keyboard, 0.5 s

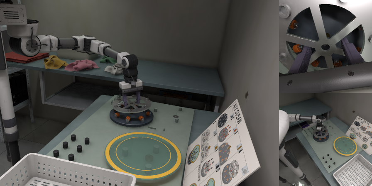R -7 487 1101, 10 99 1, -91 9 -41, 62. Base. Camera 579, 2 36 93, 100 -7 0

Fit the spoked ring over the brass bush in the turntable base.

> d3 r2 w1 e5 j5 x40
